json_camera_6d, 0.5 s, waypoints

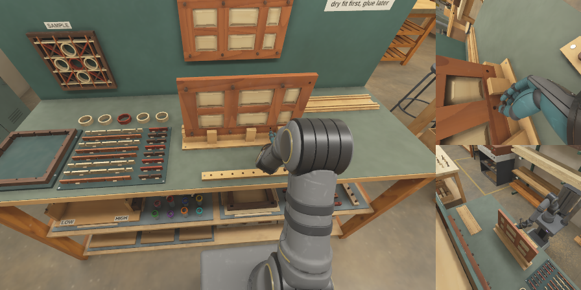R 220 -42 806, -8 -75 66, 64 47 61, 5, tips 13 30 104, 20 49 105, 5 47 105. Base. Head -5 48. Camera 1493, 0 -67 -74
{"arm": {"position": [0.220, -0.042, 0.806], "rotation": [0.764, -0.470, -0.442, 0.641, 0.473, 0.605], "gripper": 0.005, "thumb": [0.013, 0.030, 0.104], "index": [0.020, 0.049, 0.105], "middle": [0.005, 0.047, 0.105]}, "base": [0.000, 0.000, 0.000], "head": [-0.086, 0.839]}

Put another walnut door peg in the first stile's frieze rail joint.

{"arm": {"position": [0.220, -0.047, 0.810], "rotation": [0.764, -0.456, -0.456, 0.641, 0.465, 0.610], "gripper": 0.000, "thumb": [0.013, 0.038, 0.101], "index": [0.019, 0.043, 0.103], "middle": [0.005, 0.043, 0.103]}, "base": [0.000, 0.000, 0.000], "head": [-0.088, 0.839]}
